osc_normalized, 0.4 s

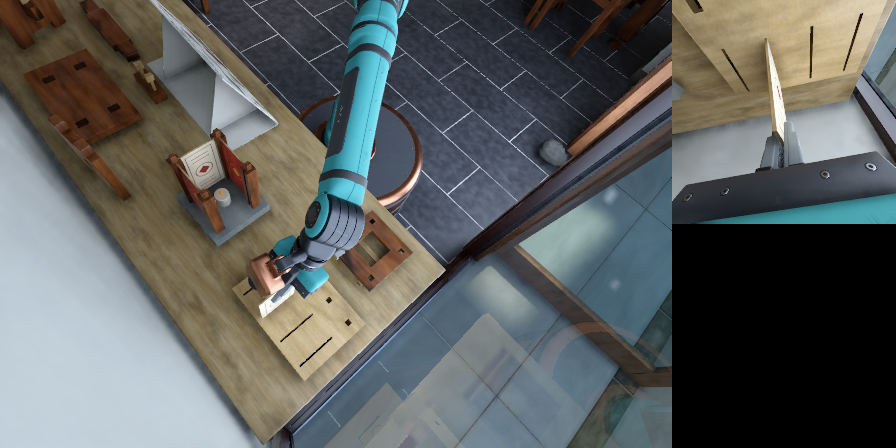R 528 632 161, 55 20 -81, -37 93 -2, 3. Camera 561 812 919, -25 -35 -90, -93 34 12

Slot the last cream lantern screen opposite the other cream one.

[0.023, -0.156, 0.310, 0.000, 0.000, 0.000, 1.00]
